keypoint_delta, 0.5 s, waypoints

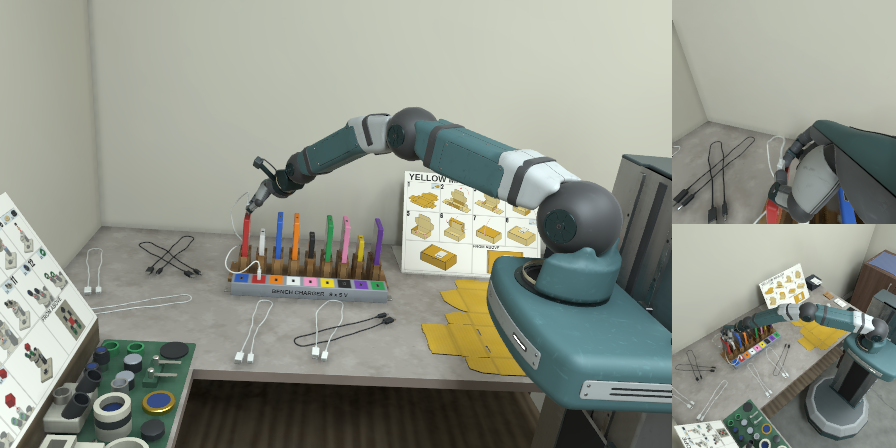R -181 524 1376, -61 79 -3, 0 4 100, 2, tips 18 35 107, 18 58 109, 7 45 62. Base. Camera 707, 4 37 93, 100 -10 0

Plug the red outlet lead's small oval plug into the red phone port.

R503503499500502510500500501t503526481i505475480m500500500
